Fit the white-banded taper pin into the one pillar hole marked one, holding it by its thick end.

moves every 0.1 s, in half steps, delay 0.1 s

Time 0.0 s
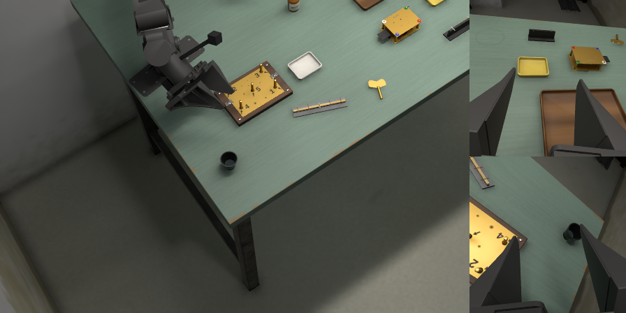C563 R477811438558559444480443420075 L593811547537536414408500461075

hold
R508498501498494506500
R518494503495486513500
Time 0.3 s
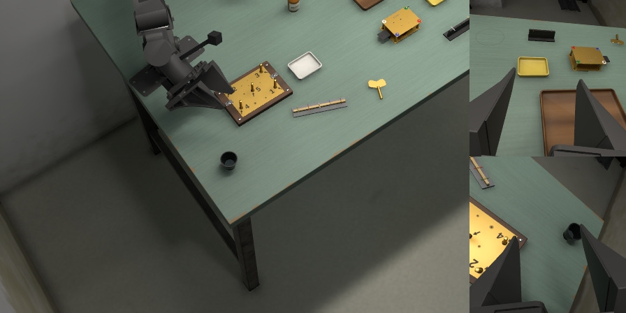C563 R477812438558559444481443420075 L593811547537536414408500461075

R535486505493474523500
R549478506490462532500
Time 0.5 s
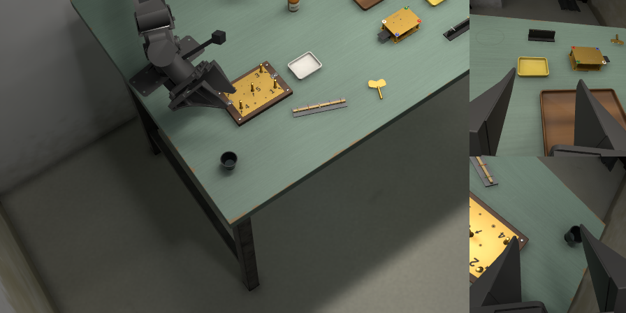C563 R480811439558562448492441420075 L593811547537536414408500461075

R564478507486452542500
R574488509484448547500
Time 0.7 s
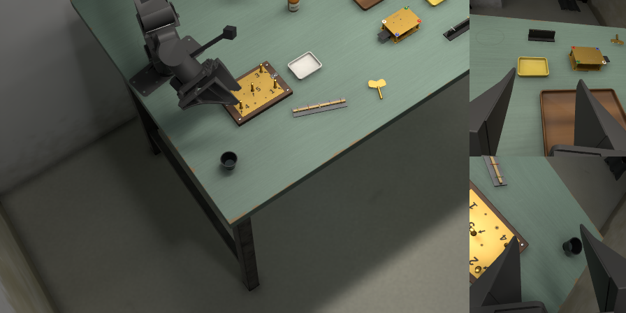C563 R486808440558568454512437423075 L593811547537536414408500461075

R579502511483444551500
R579516513484442554500
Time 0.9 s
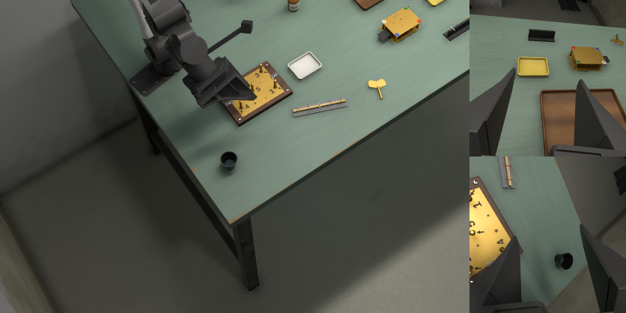C563 R492807440555572459531436429075 L593811547537536414408500461075

R577530512485442556500
R574530513486442554500
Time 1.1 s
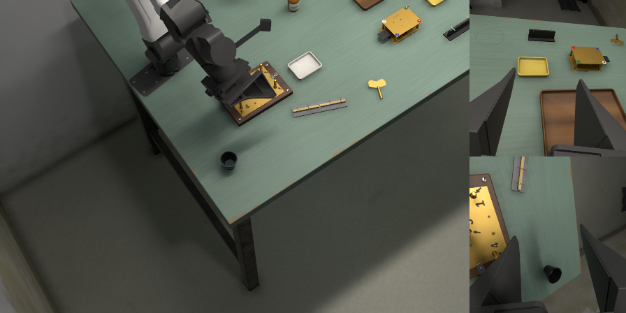C563 R500809441549580465555441441075 L593811548537536414408500461075

R574534513486442554500
R572538513484442554500
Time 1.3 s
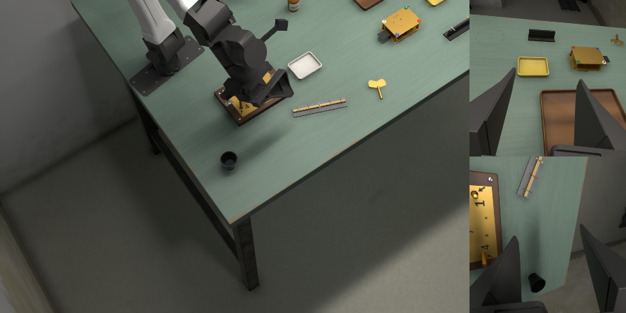C563 R508812442540586469575450457075 L593811547537536414408500461075

R568544513484442554500
R560546510484444552500
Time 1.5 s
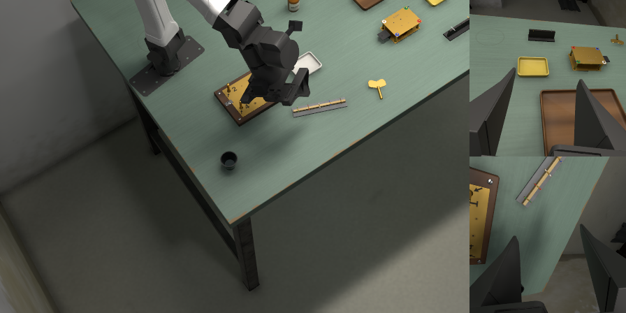C563 R517816443528592471592466481075 L593811547537536414408500461075

R552544509486450548500
R544540508488456543500
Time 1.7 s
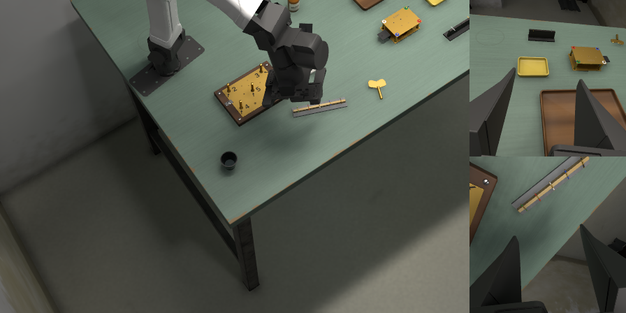C563 R523821444518594470598481499075 L593811547537536414408500461075

R536534507491464535500
R528526504494472528500
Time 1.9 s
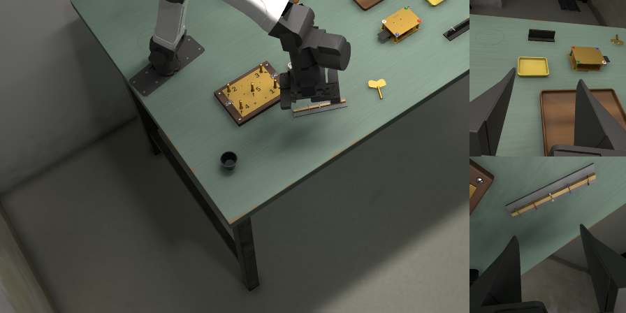C563 R527824445511594469599493513075 L593811547537536414408500461075

R516518504495482518500
hold
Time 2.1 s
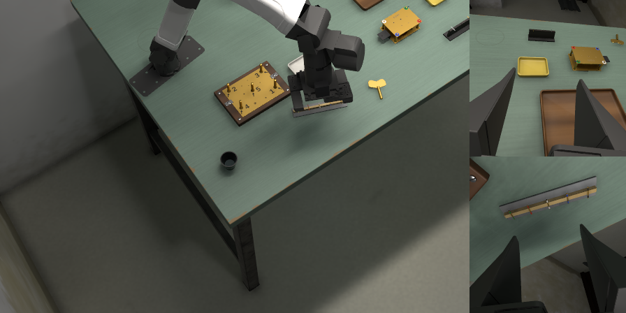C563 R528825445507595468598498519075 L593811548537536414408500461075

hold
hold
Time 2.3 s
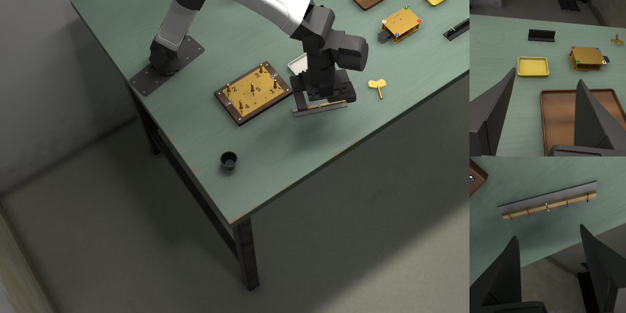C563 R529826445507594468598500520075 L593811548537536414408500461075

R501512498501498503470
R503524497502496505460
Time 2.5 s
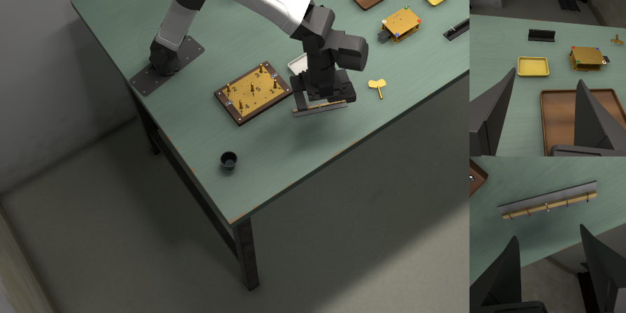C563 R529826445507595468598500520073 L593811547537536414408500461075

R507536498503496503460
R507540498503496503500
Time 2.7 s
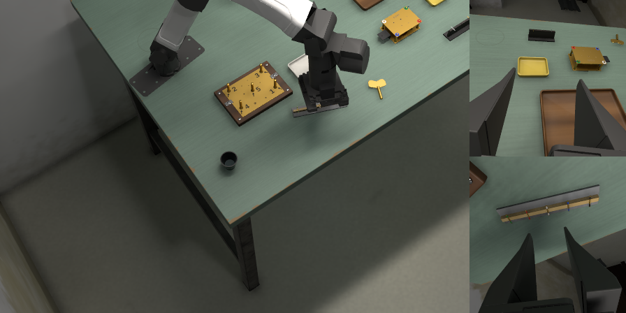C563 R529829445505595469598502521028 L593811547537536414408500461075

R504538495504496501500
R500534496506498502500
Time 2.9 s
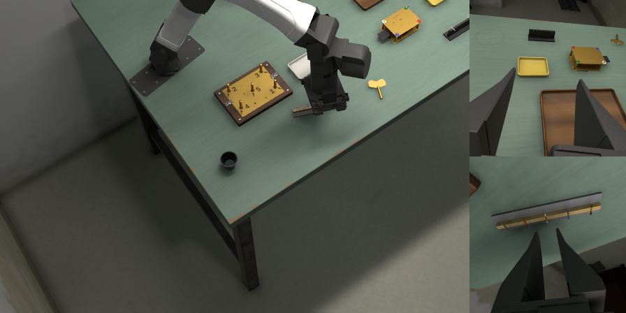C563 R530833444505595470597502523021 L593811548537536415408500461075

R497524497
hold
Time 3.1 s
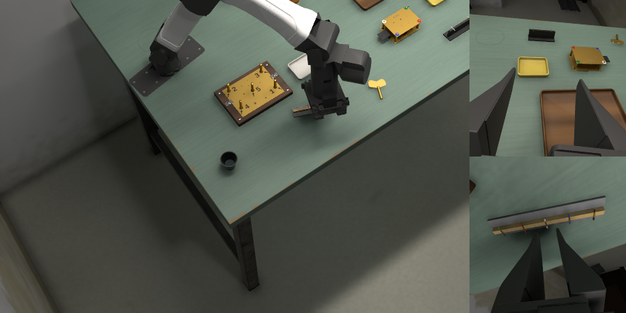C563 R530835444505596471597502523021 L593811548537536415408500461075

R500506500501498503500
hold
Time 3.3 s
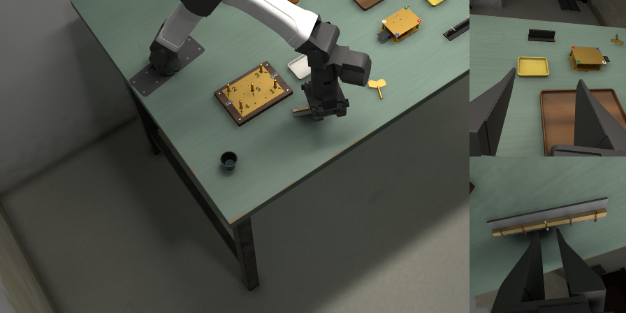C563 R530835444505596471597502524021 L593811547537536414408500461075

hold
R503500503503498499492
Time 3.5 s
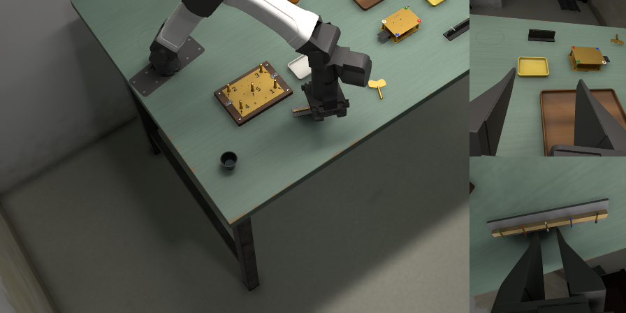C563 R530836444504596472597503524021 L593811547537536414408500461075

R505498508505496498500
R502498505
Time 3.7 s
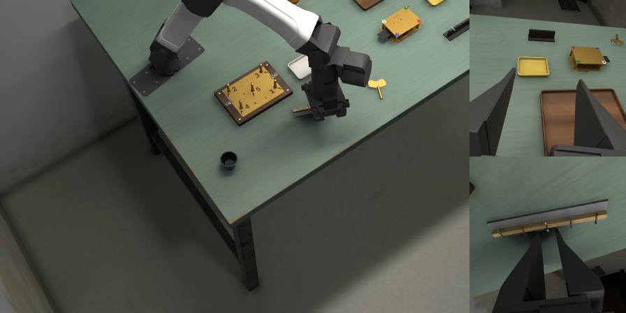C563 R530835445505596473597502525013 L593811548537536414408500461075

hold
hold
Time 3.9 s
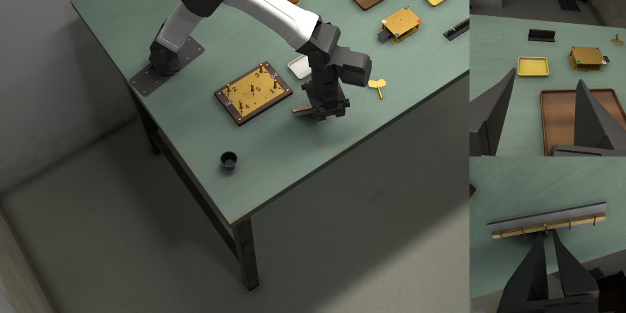C563 R530836445505596473597502525013 L593811547537536414408500461075

hold
hold
R502496501500500500486
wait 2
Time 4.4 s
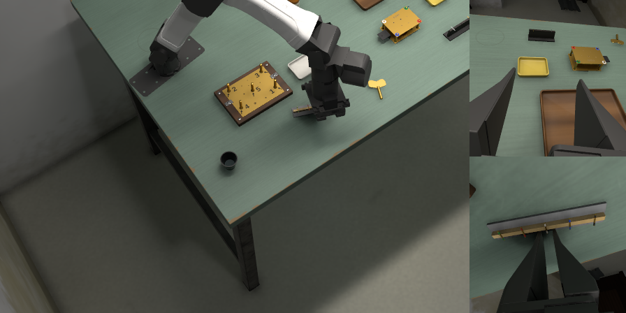C563 R530835445505596473597502525002 L593811548537536414408500461075

hold
hold
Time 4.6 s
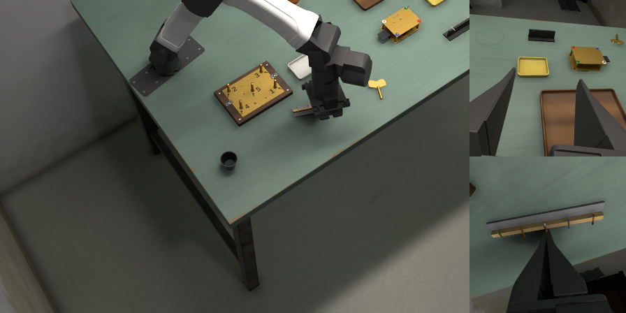C563 R530835445505596473597502525001 L593811547537536414408500461075

hold
hold
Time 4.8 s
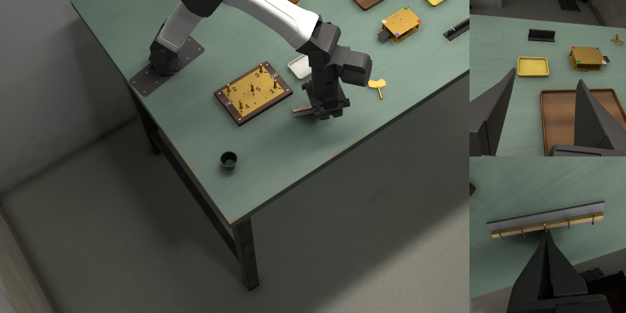C563 R530835445505596473597502525001 L593811547537536414408500461075

R502484501500494500500
R502470501500486500500
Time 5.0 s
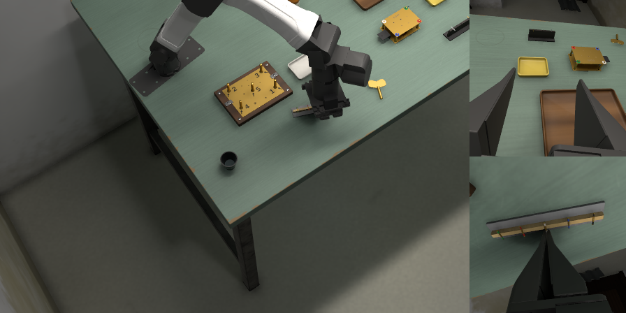C563 R530835445505596473597502525001 L593811547537536414408500461075

R494458504500466500500
R482452514498448499500
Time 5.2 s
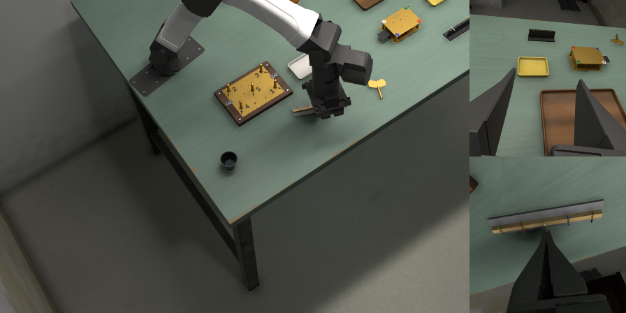C563 R530832445506596474595502531001 L593811547537536414408500461075

R469460525499438497500
R457476535498436499500
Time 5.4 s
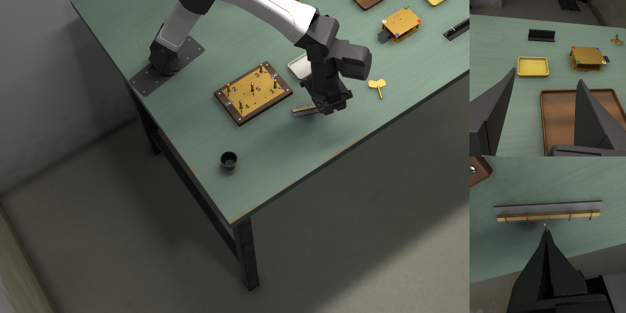C563 R529829446510596475589502545001 L593811548537536414408500461075

R451488539498434499500
R451490539498436499500
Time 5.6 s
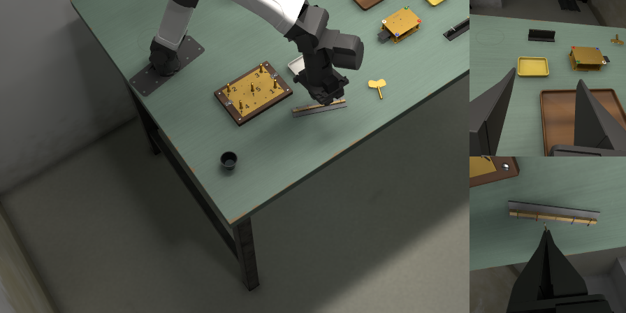C563 R523826450517596478574503567001 L593811547537536414408500461075

R453494533498440499500
R457498529496446499500
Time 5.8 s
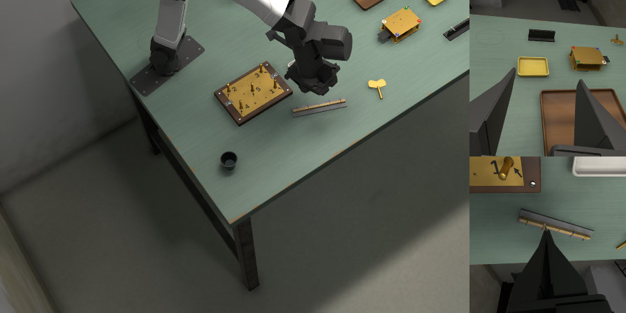C563 R520825453520596480562503578001 L593811547537536414408500461075

R465502523499456497500
R478502519499466497500
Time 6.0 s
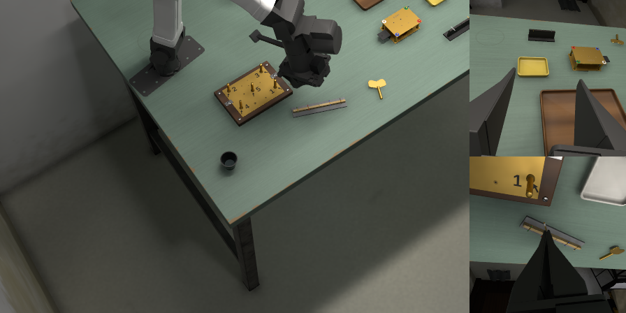C563 R514825456524596484543504590001 L593811548537536414408500461075

R489502511499480497500
hold
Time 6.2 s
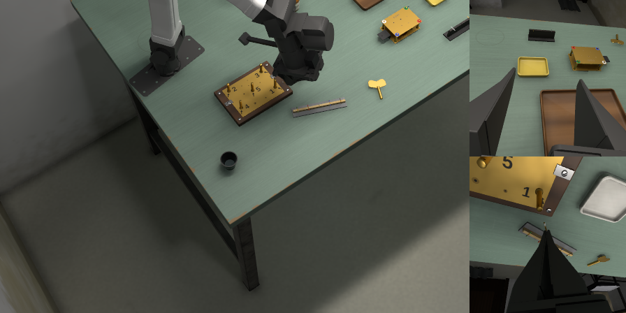C563 R512826457526596486535504594001 L593811547537536414408500461075

hold
hold
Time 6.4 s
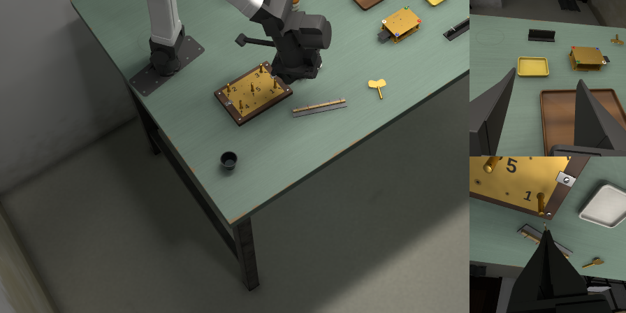C563 R512826458526596486532505595001 L593811548537536414408500461075

R497498503501500498500
R495500502500502496500
R496500505
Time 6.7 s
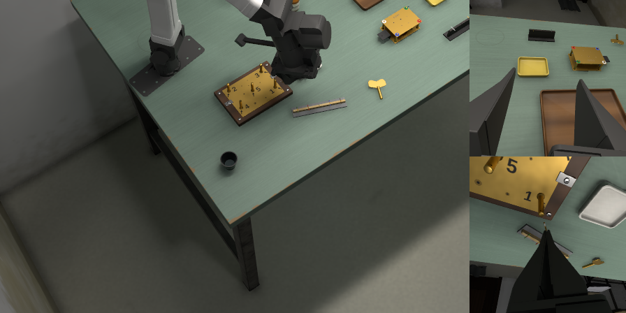C563 R511826458526596486533505594001 L593811547537536414408500461075

R498500506
hold
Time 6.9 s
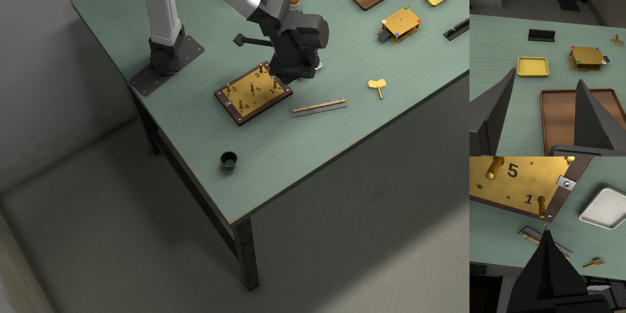C563 R511826458527595486533505594001 L593811548537536415408500461075

hold
hold
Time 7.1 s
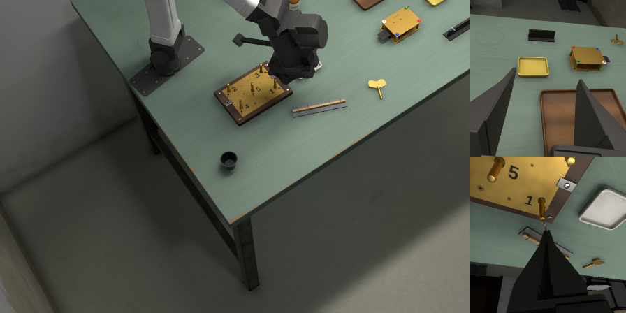C563 R510826458527595486533504594001 L593811547537536414408500461075

R493500502501500503500
R486500503502498505500
R479506509503498508500
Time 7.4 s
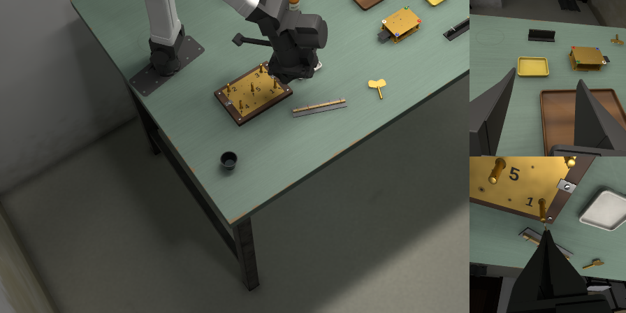C563 R509826458526596487533504594001 L593811547537536414408500461075

R475512510505500510500
R471516508504502512500
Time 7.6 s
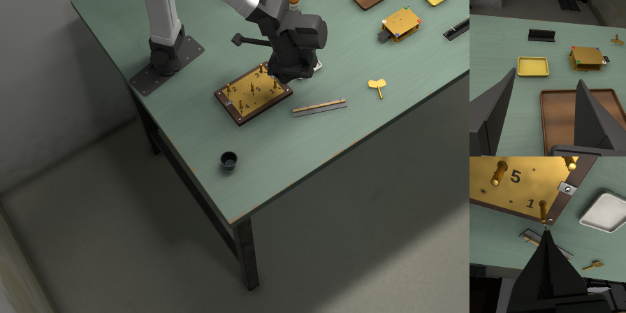C563 R509827458525596487532504595001 L593811548537536414408500461075

R468516511505500515500
R456516513507500520500
R445514520508500524500
R443514519
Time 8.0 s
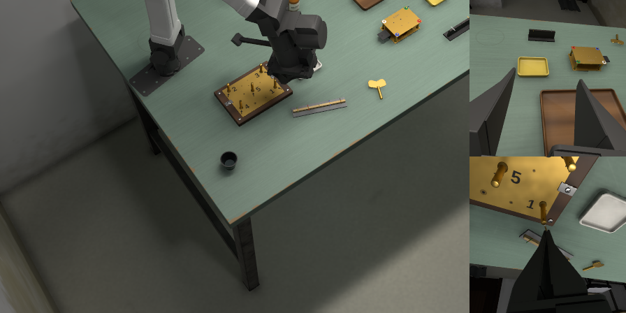C563 R509827459524596487532504595001 L593811548537536415408500461075

hold
R449514517509500523500
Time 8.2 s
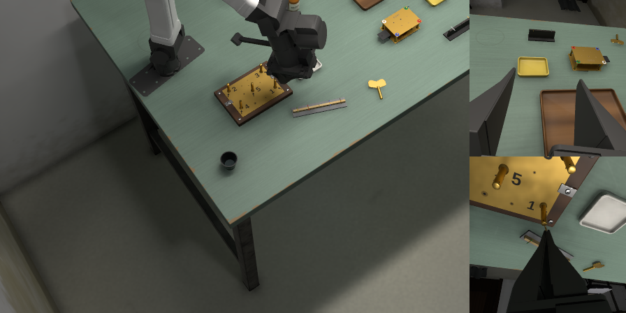C563 R508827459524596487533504594001 L593811547537536414408500461075

R449514517
R443514519508500524500
R418514529511500534500
R387514538517500545500
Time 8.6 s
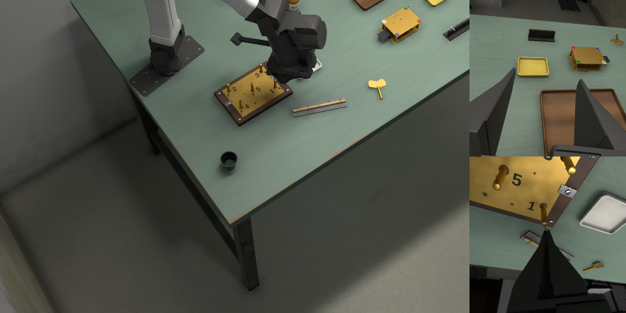C563 R508827459524596487533504594001 L593811548537536414408500461075

R356514546521500557500
R323512559524498571500
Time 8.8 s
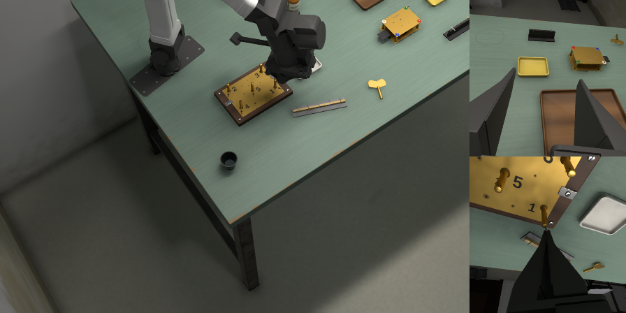C563 R507827459524596488533504594001 L593811547537536414408500461075

R292508568529498586500
R264504575532500600500
